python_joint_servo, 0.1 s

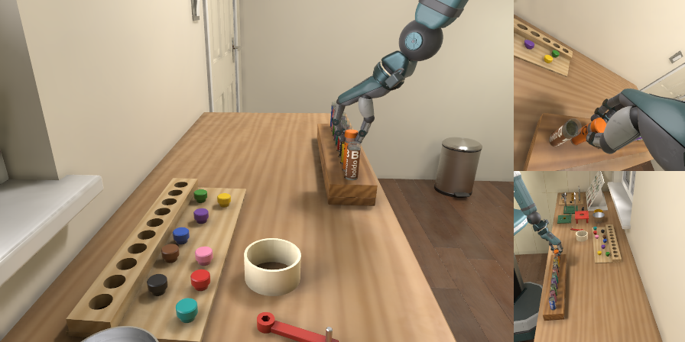R joints 10 16 139 -12 0, 482 -60 131, 0 0 -100, 98 -17 0, 19, tips 16 30 124, 25 64 125, 5 65 125. Torso joints 687. Base. Camera 257 750 394, 46 -80 -39, -87 -50 -1
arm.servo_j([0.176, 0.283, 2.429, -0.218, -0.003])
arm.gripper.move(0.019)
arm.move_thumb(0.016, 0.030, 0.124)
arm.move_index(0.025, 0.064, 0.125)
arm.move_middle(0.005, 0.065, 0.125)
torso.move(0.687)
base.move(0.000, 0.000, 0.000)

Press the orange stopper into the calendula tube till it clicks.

arm.servo_j([0.177, 0.287, 2.429, -0.219, -0.003])
arm.gripper.move(0.024)
arm.move_thumb(0.016, 0.027, 0.124)
arm.move_index(0.025, 0.068, 0.125)
arm.move_middle(0.004, 0.069, 0.125)
